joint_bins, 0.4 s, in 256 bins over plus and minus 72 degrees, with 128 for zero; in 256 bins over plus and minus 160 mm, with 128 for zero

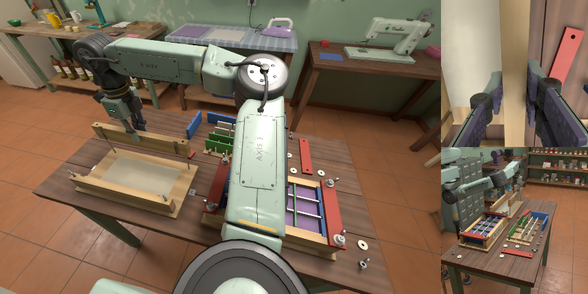R joints 1 112 -85 94 -68 94 5, 562 389 157, 0 -1 -100, 100 0 0, 21. Torso joints 618. Base. Camera 233 21 547, 65 18 -74, 27 -96 0

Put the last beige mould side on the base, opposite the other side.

129 125 125 131 125 124 129 25 128 128 128 128
